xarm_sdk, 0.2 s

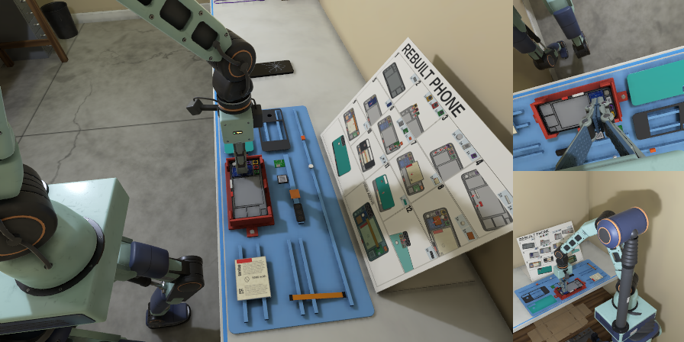R 366 195 39, 0 0 -100, 0 100 0, 0. Camera 368 -263 578, 4 63 -78, 99 -11 -3
arm.set_servo_cartesian([366.3, 195.1, 39.1, 179.9, 0.0, 179.9])
arm.set_gripper_position(0)

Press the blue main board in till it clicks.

arm.set_servo_cartesian([372.0, 193.1, 47.1, 179.9, 0.0, 179.9])
arm.set_gripper_position(166)
